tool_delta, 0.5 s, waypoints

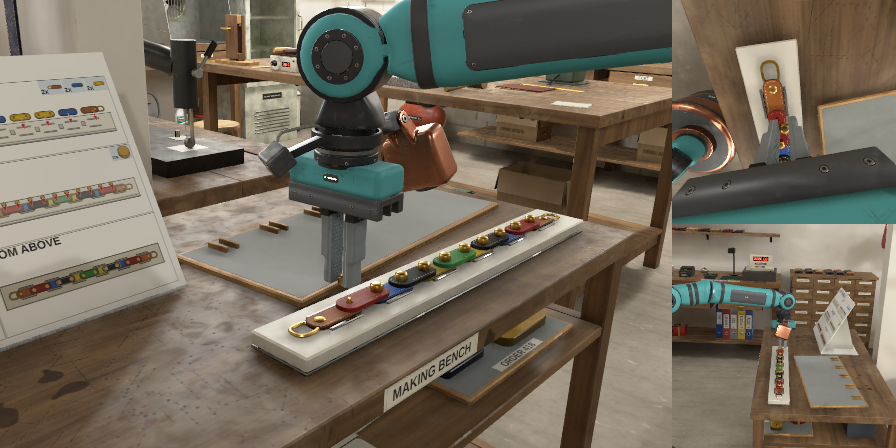R 13 271 650, 0 100 0, -80 0 60, 14. Camera 333, 1 32 95, 100 -2 0

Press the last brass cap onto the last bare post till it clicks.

R506489502500500500486
